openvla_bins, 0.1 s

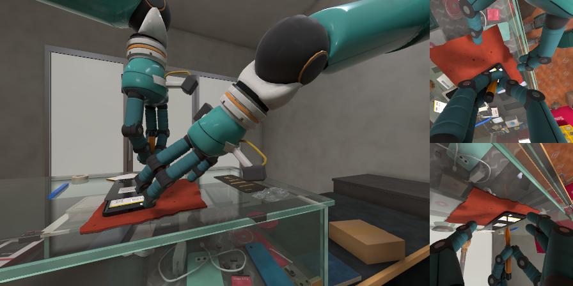R -67 66 240, -64 69 34, -47 0 -88, 85, tips 0 -51 145, 12 51 147, -12 51 147. L -114 19 241, -2 100 2, -7 2 -100, 0, tips 0 4 145, 12 -7 147, -12 -4 145. Base. Head -22 0. Camera 113, 0 -100 0

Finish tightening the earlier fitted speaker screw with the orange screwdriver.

128 128 128 128 128 128 172 128 128 128 128 128 128 128 128 128 127 128 128 129 162 127 0 128 128 128 128 128 128 128 128 128 128 128 128 128 128
